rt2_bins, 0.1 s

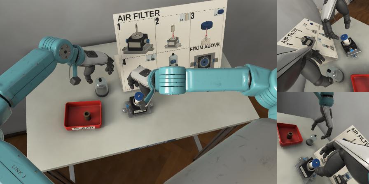R 517 112 129, 0 1 -100, 86 50 1, 43, tips 13 18 124, 25 76 125, 6 76 125. L 595 249 114, 0 0 -100, -57 82 0, 60, tips 15 -9 124, 24 -84 125, 6 -84 126. Base. Camera 127 166 799, 50 -6 -86, -5 -100 5

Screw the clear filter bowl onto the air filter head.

0 126 119 141 128 128 128 137 128 128 128 128 128 128 128 128 128 128 128 128 128 128 128 96 128 128 128 128 128 128 128 128 128 128 128 128
